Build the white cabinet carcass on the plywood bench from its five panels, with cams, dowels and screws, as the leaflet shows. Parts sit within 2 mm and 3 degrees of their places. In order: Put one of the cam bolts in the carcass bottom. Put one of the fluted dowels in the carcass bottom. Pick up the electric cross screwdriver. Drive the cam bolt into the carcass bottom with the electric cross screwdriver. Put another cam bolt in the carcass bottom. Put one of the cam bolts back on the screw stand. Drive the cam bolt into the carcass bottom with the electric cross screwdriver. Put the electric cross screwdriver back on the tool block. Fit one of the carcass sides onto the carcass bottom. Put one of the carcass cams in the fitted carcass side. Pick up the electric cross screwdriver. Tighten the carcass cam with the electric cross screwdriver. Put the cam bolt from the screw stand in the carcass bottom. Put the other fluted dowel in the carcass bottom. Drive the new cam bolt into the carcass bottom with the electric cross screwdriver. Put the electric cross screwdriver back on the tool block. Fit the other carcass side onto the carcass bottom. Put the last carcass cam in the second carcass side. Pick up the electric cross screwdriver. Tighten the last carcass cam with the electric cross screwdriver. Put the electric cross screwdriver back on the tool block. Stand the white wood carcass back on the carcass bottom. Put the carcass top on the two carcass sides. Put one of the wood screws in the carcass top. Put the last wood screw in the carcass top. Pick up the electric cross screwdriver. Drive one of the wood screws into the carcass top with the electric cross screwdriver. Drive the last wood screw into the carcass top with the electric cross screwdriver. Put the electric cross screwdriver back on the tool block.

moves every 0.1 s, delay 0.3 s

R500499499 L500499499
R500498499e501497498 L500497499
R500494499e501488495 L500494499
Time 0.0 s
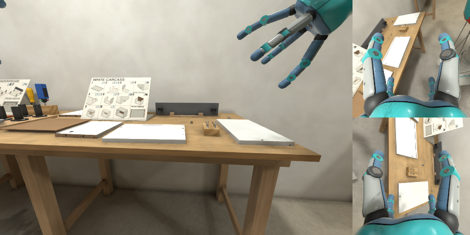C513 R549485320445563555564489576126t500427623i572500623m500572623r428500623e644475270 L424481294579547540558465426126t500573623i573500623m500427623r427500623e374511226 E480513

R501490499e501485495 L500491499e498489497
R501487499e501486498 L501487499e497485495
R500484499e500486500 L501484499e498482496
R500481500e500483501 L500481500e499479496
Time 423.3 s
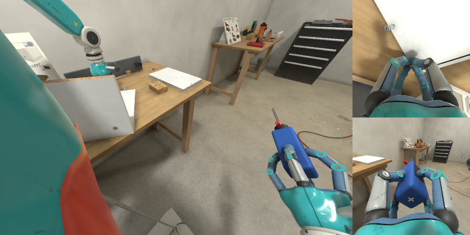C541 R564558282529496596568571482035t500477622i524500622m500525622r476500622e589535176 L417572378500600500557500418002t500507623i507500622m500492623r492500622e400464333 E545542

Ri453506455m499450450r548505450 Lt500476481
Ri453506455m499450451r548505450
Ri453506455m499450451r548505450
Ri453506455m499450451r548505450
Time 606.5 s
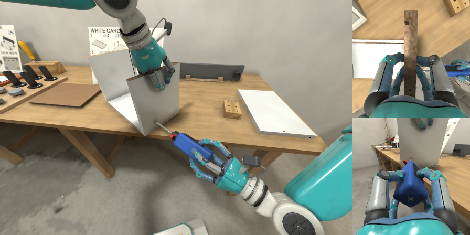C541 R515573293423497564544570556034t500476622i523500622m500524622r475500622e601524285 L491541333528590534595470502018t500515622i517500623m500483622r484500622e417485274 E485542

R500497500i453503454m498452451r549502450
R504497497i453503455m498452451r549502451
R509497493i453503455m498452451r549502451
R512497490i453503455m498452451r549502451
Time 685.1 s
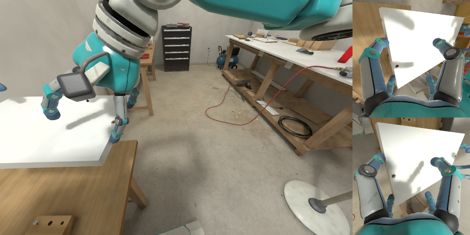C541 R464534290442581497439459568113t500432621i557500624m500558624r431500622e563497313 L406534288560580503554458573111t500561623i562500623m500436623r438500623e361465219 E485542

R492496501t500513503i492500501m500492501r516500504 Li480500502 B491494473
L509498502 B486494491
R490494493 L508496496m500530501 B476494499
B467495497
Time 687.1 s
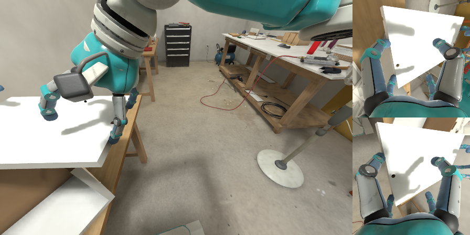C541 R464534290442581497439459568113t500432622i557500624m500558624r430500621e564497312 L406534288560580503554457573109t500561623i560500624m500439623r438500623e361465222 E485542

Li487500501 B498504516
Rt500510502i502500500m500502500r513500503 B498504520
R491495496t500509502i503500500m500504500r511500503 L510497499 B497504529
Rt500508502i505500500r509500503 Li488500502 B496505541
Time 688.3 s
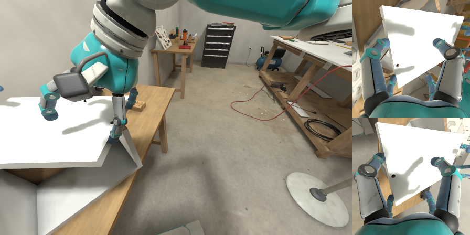C541 R464534290442581497439459568114t500432621i557500624m500559624r430500621e567497308 L405534287560580503554457572109t500561623i560500624m500439623r438500623e362465223 E485542

B495521584
B495524575
R493495498t500511502i499500500m500499500r514500503 B496526564
Rt500509502i503500500m500503500r512500503 B497528554
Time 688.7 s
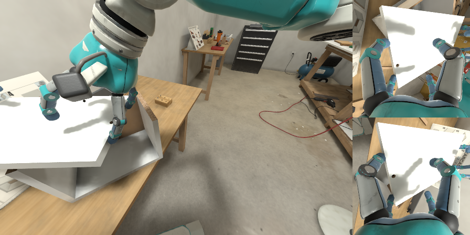C541 R464535290442581496438459567109t500433622i554500624m500555624r430500621e567497308 L405534287560580503554457572109t500561623i561500623m500439623r438500623e362465223 E485542

Rt500508502i505500499m500505499r510500503 Li490500502 B498530541
Ri505500499m500505499r509500503 L511497502m500528501 B498532523
R494495498500501504500t500507502 L512497502i491500502
Ri503500500m500503500r509500503
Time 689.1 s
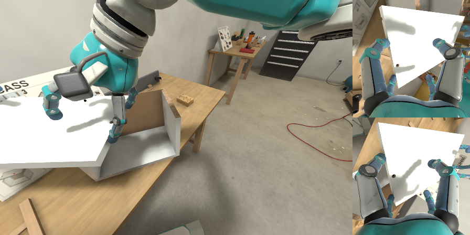C541 R464534290442581496438459567107t500433622i552500625m500553625r431500621e566497309 L405534287560580503554457572109t500561623i561500623m500439623r438500623e362465220 E485542

Rr508500502 L511497500i491500501
Ri502500500m500502500
Rt500509502i499500500m500499500r510500503
R493495498t500513503i493500501m500493501r516500504 Li492500501
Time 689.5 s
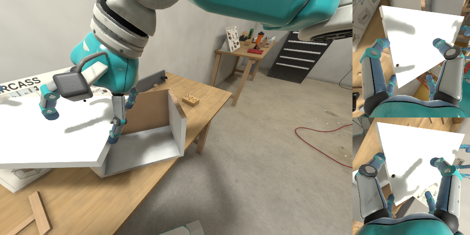C541 R464534290442581497439459568113t500432622i557500624m500558624r430500622e565497309 L405534287560580503554457572109t500561623i561500624m500439623r438500623e362465218 E485542

hold
hold
Rt500512502i497500500m500497500 Li492500501
hold
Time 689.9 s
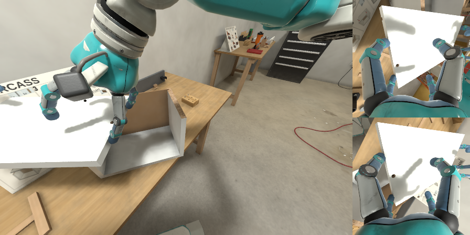C541 R464535290442581496439459568110t500432622i554500624m500556624r430500622e565497309 L406534287560580502554458572109t500561623i561500623m500439623r438500623e362465218 E485542

R493495498 B500500500
R496495502500499504500t500511502i502500500m500502500r513500503 L515497503500498496500m500527501
R500495507500498504500t500509502i504500500m500504500r511500503 L519497506500497496500i493500501
R507495514500496504500t500508502i505500499m500505499r510500502 L526497509501495496500
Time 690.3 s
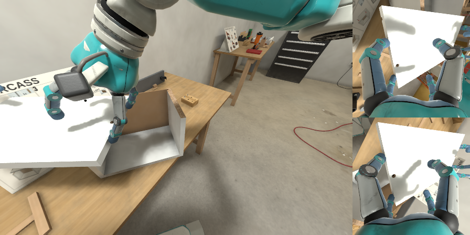C541 R464534290442581497439459568106t500433622i550500625m500552625r431500622e565497309 L406534287560580502554457572109t500561623i561500623m500439623r438500623e362465219 E485542

R513495522500494504500t500508502i505500499m500505499r509500502 L532498513501493497500
R519496531500493504500t500507502i504500499m500504499 L538498520500492497500
R523496536500492504500r508500503 L542498524500490496500
R524497537500491504500i502500500m500502500 L543499524501490496500
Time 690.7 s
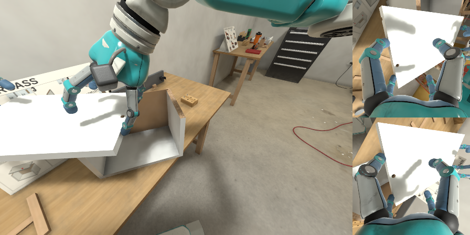C541 R468535295442581494436459565110t500432622i554500624m500555624r430500621e569496310 L410534291560580505551457575109t500561623i561500623m500438623r438500623e362466221 E485542

R523497534500491504500i502500500m500502500 L543499522501491497500
R522498531500492503500 L542499522501491497500
R520500529500494503500t500511502i496500500m500496500r514500503 L538501521502492497500i494500502
R514502523500495503500t500513503i492500501m500492501r517500504 L532502518502493497500
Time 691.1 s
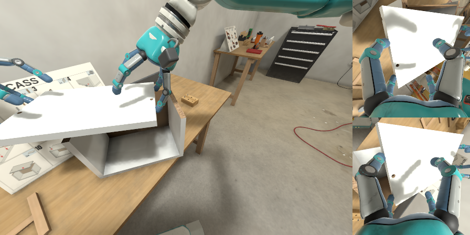C541 R480535312443581486428459557113t500432622i557500624m500558624r430500622e582492310 L423535300559580512541457580109t500561623i561500623m500439623r438500623e365467228 E485542

R509502516500495503500 L526502514501494497500e510501517
R503500508 L521500509501495497500i494500501
R500499503500498503500t500511502i498500500r515500503 L517499507
R496497499
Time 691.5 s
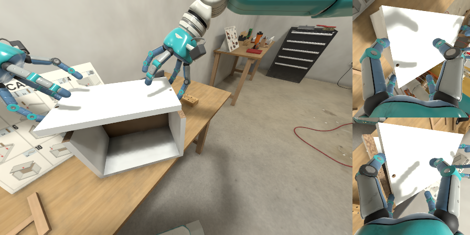C541 R490537325445581482423459550108t500433622i553500624m500554624r431500622e588492309 L435537308558580518534457584109t500561623i561500624m500439623r438500623e370469238 E485542

Rt500510502i502500500m500502500r512500503 L510496503
Rt500508501i504500499m500504499r511500502 Li495500500m500526500
Rt500507501i505500499m500505499r509500502
Ri505500499m500505499r508500502
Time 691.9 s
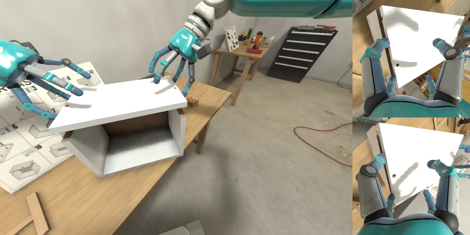C541 R493538328445581480422459548105t500434622i550500625m500552625r431500622e589492309 L438538310558580519532457585109t500561623i561500624m500439623r438500623e372468241 E485542

R493496493t500507502i505500500m500504500 L508496501
R493498492t500507502m500504500r508500502 L508498500m500525501
R493499491499500503500 L508499499i496500501
R493500489t500507502 L508499498501499497500
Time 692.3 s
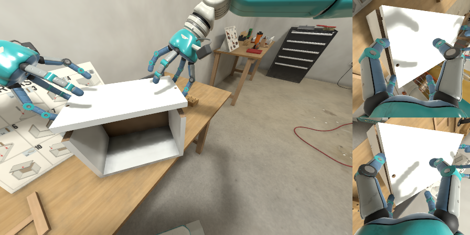C541 R493538328445581480422459548111t500433622i555500624m500556624r430500621e589492309 L438538310558580519532457585109t500561623i561500623m500439623r438500623e372468242 E485542

R493500489499501503500t500510502i497500500m500497500r512500503 L508499499
R494499491t500512503i492500501m500492501r516500504 L508499500
L508498500500499498500
hold
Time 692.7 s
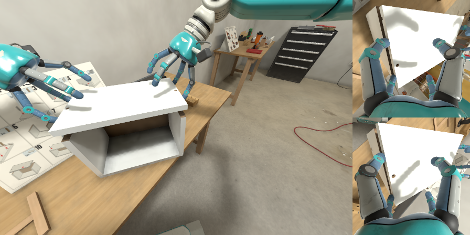C541 R493539327445581480422459548114t500432622i558500624m500559624r430500621e589493309 L438539308558579518532457584109t500561623i561500623m500439623r438500623e372469241 E485542

hold
R492498494 L508498502
R492500494i501500500m500501500r513500503 L508500502501499497500i497500501m500525501
R492501494499500502500t500509501i503500499m500503499r511500502 L508502501501499496500
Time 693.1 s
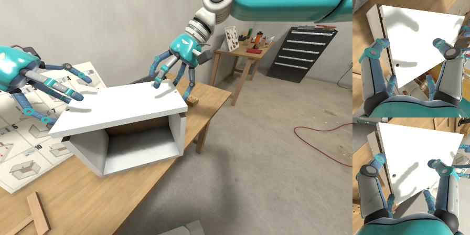C541 R493540326445581480423460549106t500433622i551500625m500552625r431500622e590493309 L438540308558580518532458585109t500561623i561500623m500439623r438500623e372469241 E485542

R492500494t500508501i505500499m500505499r510500502 L508502501
R492500494t500507501i505500499m500505499r509500502 L508501502
R493501494t500507502i504500499m500504499r508500502 L508501502m500524502
R493499495i503500500m500503500 L507499503
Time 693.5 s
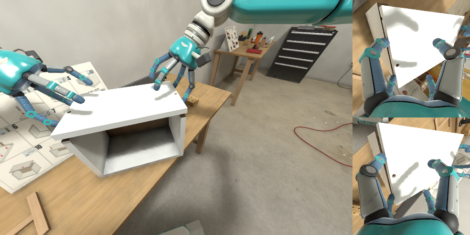C541 R493541326446582480422461549107t500433622i552500625m500553625r431500622e589494308 L438542308559579517532457585109t500561623i562500623m500439623r438500623e372470241 E485542

R492497496t500507502i503500500m500503500 L507498505501499497500
R492496497r508500503 L506498506
R492496497499501502500 L506497505
R491496497t500511502i495500500m500495500r513500503 L506497505501500497500
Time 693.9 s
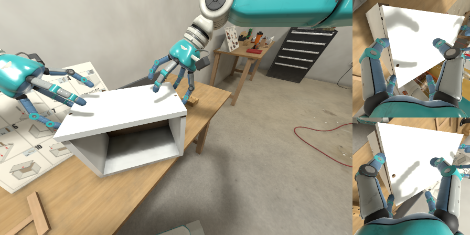C541 R493543326446582480423460549113t500432622i557500624m500558624r430500621e589495308 L438543308559579518532457584109t500561623i561500623m500438623r438500623e372472241 E485542

Rt500513503i492500501m500492501r516500504 L506497506
R492496496499500503500 L506497506
R492496497
R493496496499499503500i498500500m500498500 L509495502501498498500
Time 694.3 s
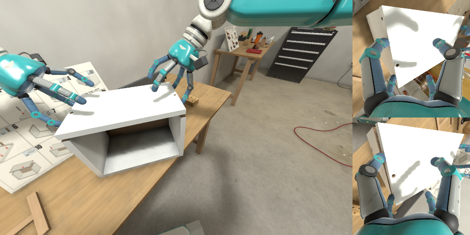C541 R492543327446582481423461550112t500432622i556500624m500557624r431500622e588495309 L437544310559579517533457584109t500561623i562500623m500438623r438500623e372473242 E485542

R494496495499497503500 L511495498501496498500
R494495496500497503500t500510502i502500500m500502500r512500503 L511496498
R493496497500498503500t500508501i504500499m500504499r511500502 L510496500502497497500
R493496498i505500499m500505499r509500502 L510496501501497497500m500525501
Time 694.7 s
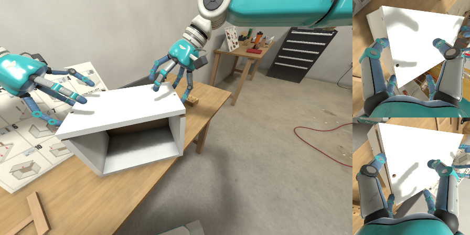C541 R493543328446582480422461550105t500433622i550500625m500552625r431500622e588495309 L437544310559579517532458585109t500561623i562500623m500438623r438500623e373473242 E485542

R493496498499498503500t500507501i505500499m500505499 L509496502501497497500
R493496495499499503500i504500500r508500503
R493496492500501503500t500507502i503500500m500503500r508500502 L507496502501499498500
R493496490i503500500m500503500e501499499 L507496502501501498500i496500500
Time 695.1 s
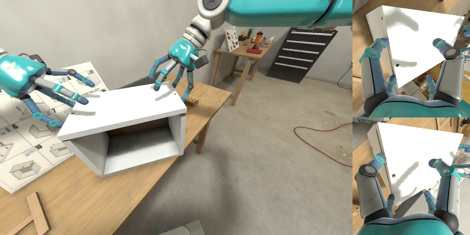C541 R493543329446582479421460548109t500432622i554500624m500555624r431500622e587495309 L438544310559579519530457585109t500561623i562500623m500438623r438500623e372472242 E485542

R493497490499501502500t500507502r508500502 L507497501
R493496490499502503500t500508502i499500500m500499500r510499503 L506497501501500497500m500524501
R493497489499502503500t500512502i493500500m500493500r515499503 L506496501501501497500
R494497488499502503500m500492501r516499504 L507496501501501498500
